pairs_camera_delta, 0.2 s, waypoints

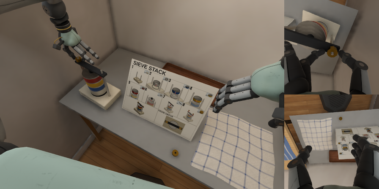R 263 44 339, 0 60 80, -88 -37 28, 112, tips 0 -65 145, 23 64 147, 0 64 147, -23 64 147. L -330 -190 688, 0 60 80, -95 -25 19, 36, tips 0 28 145, 23 -102 130, 0 -26 146, -23 -102 129. Base. Camera 690, 0 -61 -80

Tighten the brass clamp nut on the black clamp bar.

R: position x=+0 y=+0 z=+0 grip=+1 thumb thumb_x=+0 thumb_y=+0 thumb_z=+0 index index_x=+0 index_y=+0 index_z=+0 middle middle_x=+0 middle_y=+0 middle_z=+0 ring ring_x=+0 ring_y=+0 ring_z=+0 | L: position x=+0 y=+0 z=+0 rotation rx=-0.4 ry=-17.3 rz=-23.1 grip=+1 thumb thumb_x=+0 thumb_y=+0 thumb_z=+0 index index_x=+0 index_y=-1 index_z=-1 middle middle_x=+0 middle_y=+0 middle_z=+0 ring ring_x=+0 ring_y=+0 ring_z=+0 | base forward=+0 left=+0 turn_left=+0.0
